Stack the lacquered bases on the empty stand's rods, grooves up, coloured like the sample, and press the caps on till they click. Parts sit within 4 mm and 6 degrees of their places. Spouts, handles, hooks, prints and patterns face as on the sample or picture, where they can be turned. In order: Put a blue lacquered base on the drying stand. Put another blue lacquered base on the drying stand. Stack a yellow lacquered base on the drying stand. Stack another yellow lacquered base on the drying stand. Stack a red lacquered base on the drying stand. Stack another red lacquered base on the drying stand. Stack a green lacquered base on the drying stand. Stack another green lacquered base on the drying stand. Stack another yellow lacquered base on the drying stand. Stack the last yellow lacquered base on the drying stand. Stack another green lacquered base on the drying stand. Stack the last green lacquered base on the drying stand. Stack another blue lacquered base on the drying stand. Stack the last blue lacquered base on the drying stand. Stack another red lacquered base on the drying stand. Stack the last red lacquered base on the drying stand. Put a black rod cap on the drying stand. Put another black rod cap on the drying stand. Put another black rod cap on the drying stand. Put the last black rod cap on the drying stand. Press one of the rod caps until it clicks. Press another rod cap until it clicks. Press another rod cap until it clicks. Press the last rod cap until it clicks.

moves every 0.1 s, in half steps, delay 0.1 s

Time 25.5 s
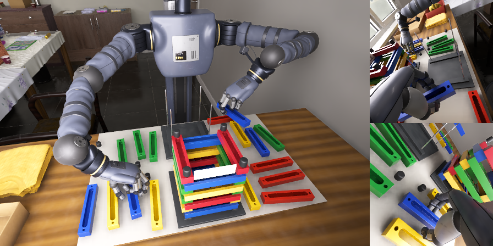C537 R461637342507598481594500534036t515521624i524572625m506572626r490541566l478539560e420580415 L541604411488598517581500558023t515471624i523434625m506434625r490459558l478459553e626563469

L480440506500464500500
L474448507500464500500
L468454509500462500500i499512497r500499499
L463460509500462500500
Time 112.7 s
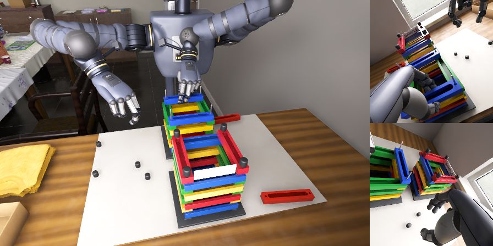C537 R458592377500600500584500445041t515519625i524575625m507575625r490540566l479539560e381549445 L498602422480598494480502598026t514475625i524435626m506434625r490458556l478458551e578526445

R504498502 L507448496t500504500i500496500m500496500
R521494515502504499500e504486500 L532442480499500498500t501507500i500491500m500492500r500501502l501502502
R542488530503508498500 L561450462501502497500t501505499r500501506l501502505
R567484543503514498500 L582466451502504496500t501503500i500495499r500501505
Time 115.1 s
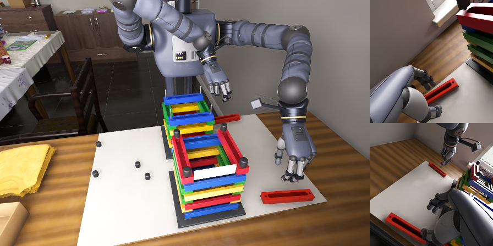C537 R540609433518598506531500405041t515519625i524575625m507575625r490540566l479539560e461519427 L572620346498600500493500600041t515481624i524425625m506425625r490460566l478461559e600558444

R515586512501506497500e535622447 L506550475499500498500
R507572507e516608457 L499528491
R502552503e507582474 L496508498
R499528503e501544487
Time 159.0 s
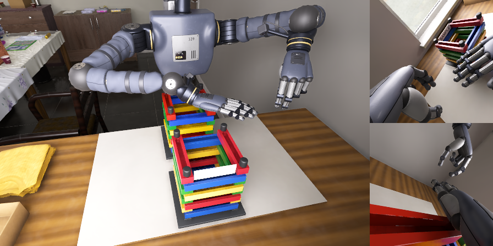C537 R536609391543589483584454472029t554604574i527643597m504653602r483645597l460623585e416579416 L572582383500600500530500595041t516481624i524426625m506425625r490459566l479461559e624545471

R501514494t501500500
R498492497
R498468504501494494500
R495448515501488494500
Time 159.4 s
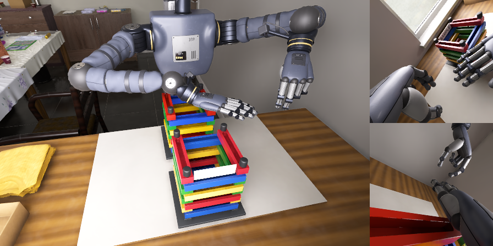C537 R536608391543589484584454472029t556604574i527643597m504653602r483645597l460623585e415578416 L572582382500600500530500595041t516481624i524426625m506425625r490459566l479461559e624545471

R491456539502478496500t501500500
R486476556502468499500
R486492561500462500500
R488498560500462500500
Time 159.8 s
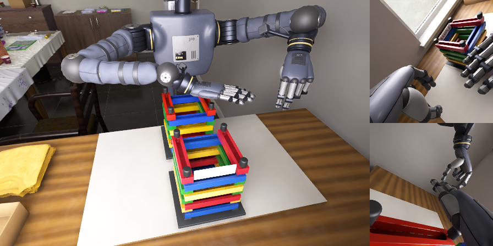C537 R534600400546588493587453487029t557604574i527643597m504653602r483645597l460623585e412571417 L572582382500600500530500595041t516481624i524426625m506425625r490459566l479461559e624545471

R487502562502462499500t498500500
R485500563502462499500 L500500500
R485500563500462500500t499500500
R487500562500462500500t498501500
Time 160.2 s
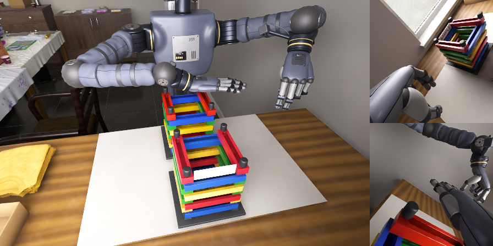C537 R531600413547588506587453512030t557603574i527643597m504653602r483645597l460623585e410576418 L572582382500600500530500595041t516481624i524426625m506425625r490459566l479461559e624545471

R489500561500462500500t500501500e509522499
R491502560500464500500t498501500e512516497
R491512557501466502500t501500500e517520497
R490522551501470502500t500500501e512526500
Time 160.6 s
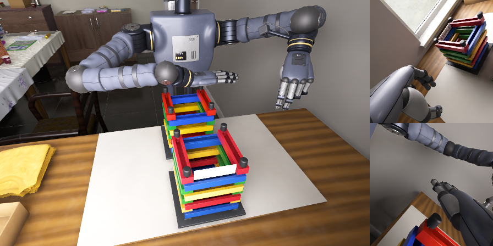C537 R528601427544588518581453535029t555604574i527643597m504653602r483645597l460623585e411581419 L572582382500600500530500595041t516481624i524426625m506425625r490459566l479461559e624545471

R492536533500480500500e507526503
R498542515500490500500t499500500
R500538504
R501530502
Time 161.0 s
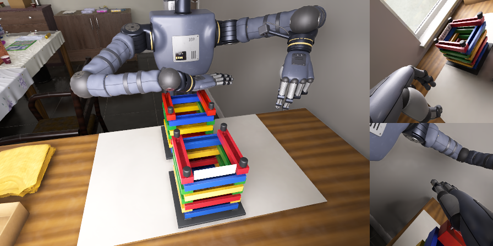C537 R527609434541588524576453546029t556604574i527643597m504653602r483645597l460623585e413587419 L572582382500600500530500595041t516481624i524426625m506425625r490459566l479461559e624545471

R503530498
R504536500t499501500
R504536500
hold
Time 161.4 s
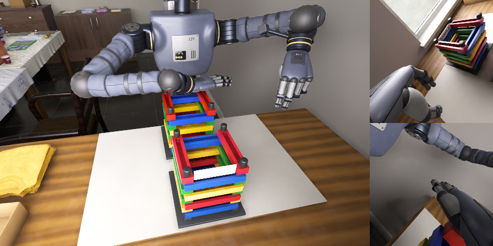C537 R527609434540589521576455546029t556604574i527643597m504653602r483645597l460623585e413587419 L572582382500600500530500595041t516481624i524426625m506425625r490459566l479461559e624545471

Rt499500500
Rt501500500
R504530500t499500500
R503512498t500501500
R501490497510498496500
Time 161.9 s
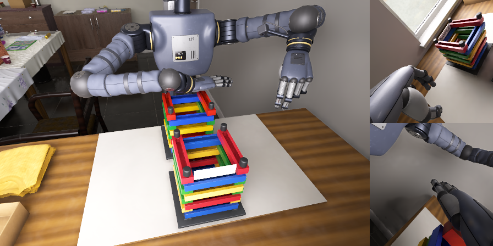C537 R527610434539590521577456547029t556604574i527643597m504653602r483645597l460623585e414587419 L572582382500600500530500595041t516481624i524426625m506425625r490459566l479461559e624545471

R492466495510496496500t499500500
R477446493505492497500t495502500e487482501
R442458494503484498500t498501500e470484512
R409480491502476499500t494502500e454498524
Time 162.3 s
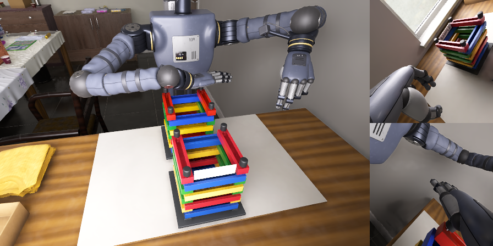C537 R525603433539589525575454548029t556604574i527643597m504653602r483645597l460623585e412585419 L572582382500600500530500595041t516481624i524426625m506425625r490459566l479461559e624545471

R394494489503470501500t501500500e451504528
R393500487503470501500t502499500e454504529
R401512489501472502500e460504527
R415524492499476503500e467500523
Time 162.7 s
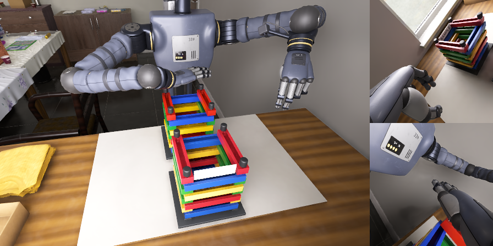C537 R501601431534588534562452562029t554604574i526643597m504653602r483645597l460623585e400585426 L572582382500600500530500595041t516481624i524426625m506425625r490459566l479461559e624544471

R446536496501484502500
R476544496501492502500
R494540499
R501528502t499500500
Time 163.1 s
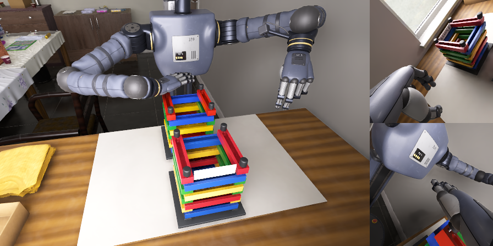C537 R491607430530588537555452568029t555604574i526643597m504653602r483645597l460623585e397587429 L572582382500600500530500595041t516481624i524426625m506425625r490459566l479461559e624545471

R504530502
R505538504
R505536504
R505534504
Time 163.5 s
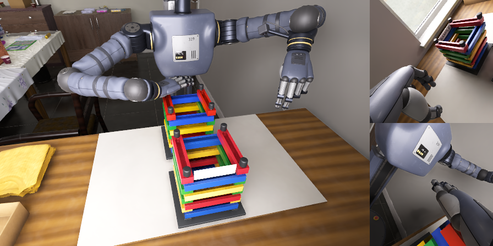C537 R491609430530589534556455569029t555604574i526643597m504653602r483645597l460623585e397588429 L572582382500600500530500595041t516481624i524426625m506425625r490459566l479461559e624545471

Rt501500500
hold
R505530504
R504512502
R503492498
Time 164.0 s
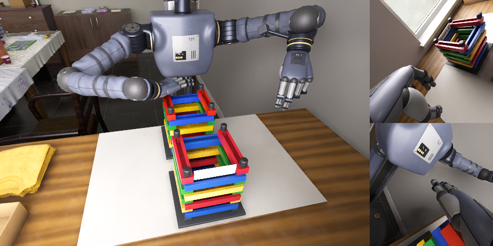C537 R491610430529590533556456570029t556604574i526643597m504653602r483645597l460623585e397587429 L572582382500600500530500595041t516481624i524426625m506425625r490459566l479461559e624545471

R505466492
R507448477e514480484
R512458448e532480473
R517480418e549486465
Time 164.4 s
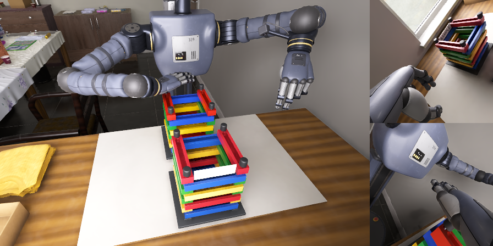C537 R491603428530588536556453569029t556604574i526643597m504653602r483645597l460623585e398586427 L572582382500600500530500595041t516481624i524426625m506425625r490459566l479461559e624545471

R520494400e561494462
R519502398e565490461
R518512408
R514524425
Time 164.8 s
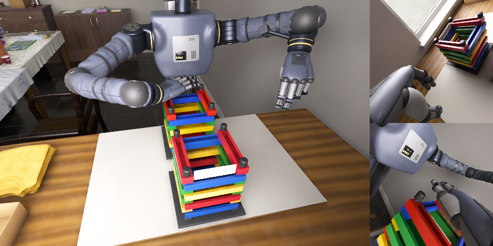C537 R495601408530588538555452568029t556604574i526643597m504653602r483645597l460623585e411583419 L572582382500600500530500595041t516481624i524426625m506425625r490459566l479461559e624545471

R509536454
R504542481
R501536497
R501528502t499500500
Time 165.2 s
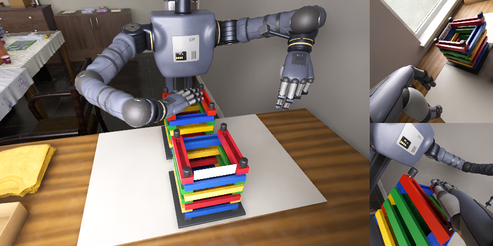C537 R497607397530588538555452568029t556604574i526643597m504653602r483645597l460623585e419585416 L572582382500600500530500595041t516481624i524426625m506425625r490459566l479461559e624545471

R504530502
R504536502t499501500
R504536502t502500500
Rt501500500
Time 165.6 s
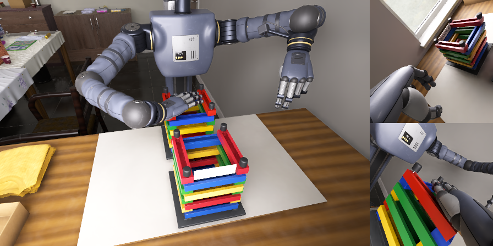C537 R497609397530589535556454569029t555604574i526643597m504653602r483645597l460623585e419586417 L572582382500600500530500595041t516481624i524426625m506425625r490459566l479461559e624545471

Rt499500500
Rt499500501
R503532505t498501500
R502514503e501504502
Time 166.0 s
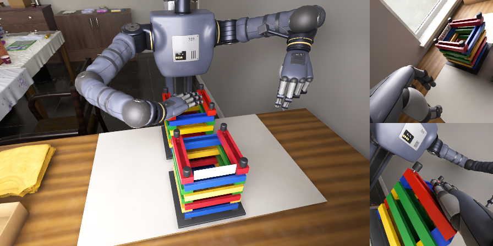C537 R497610397530589533556455570030t557603575i526643597m504653602r483645597l460623585e419586417 L572582382500600500530500595041t516481624i524426625m506425625r490459566l479461559e624545471

R500492500e502494499
R497468499506500499500e497490499
R489448497504502500500e492478498
R462444496504510500500t501500500
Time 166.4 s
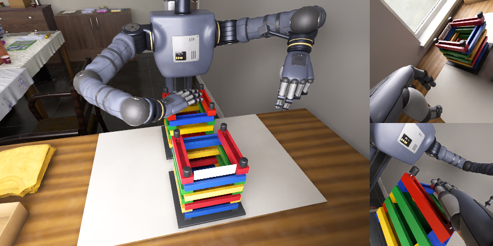C537 R496604397530589535556454568029t555604574i526643597m504653602r483645597l460623585e417583416 L572582382500600500530500595041t516481624i524426625m506425625r490459566l479461559e624545471

R431452491502518499500
R412462487502520499500
R408468485502522499500t499500500e430480535
R411470485500522500500
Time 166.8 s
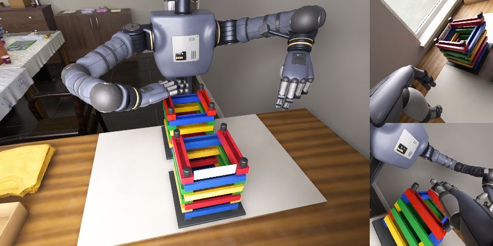C537 R479595394536588532565452559029t557604574i526643597m504653602r483645597l460623585e403579423 L572582382500600500530500595041t516481624i524426625m506425625r490459566l479461559e624545471

R416472486501522502500
R433476490501518502500
R448484492500512500500t499501500
R472492496500506500500t501500500
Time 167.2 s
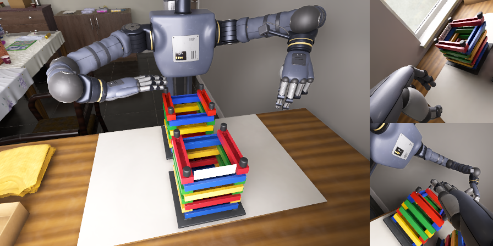C537 R464589392539588527573453549029t555604574i526643597m504653602r483645597l460623585e393577429 L572582382500600500530500595041t516481624i524426625m506425625r490459566l479461559e624545471

R492498498t501500500
Rt499500500
Rt499500500
Rt500499500
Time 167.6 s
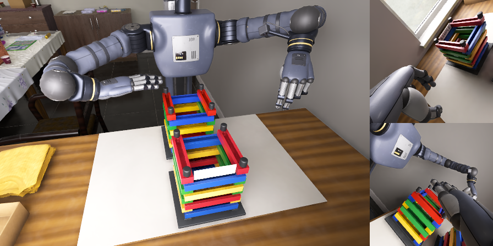C537 R463589391539588526573453549029t556604574i526643597m504653602r483645597l460623585e393577430 L572582382500600500530500595041t516481624i524426625m506425625r490459566l479461559e624545471

Rt501500500
hold
hold
Rt499500500
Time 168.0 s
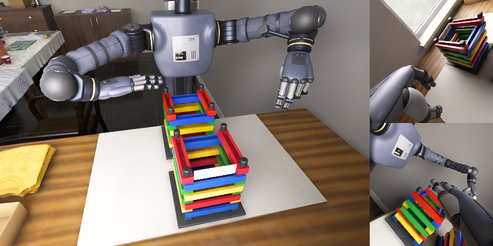C537 R463589391539588526573453549029t556604574i526643597m504653602r483645597l460623585e393577430 L572582382500600500530500595041t516481624i524426625m506425625r490459566l479461559e624545471

Rt500500501
Rt499500500
hold
hold
hold
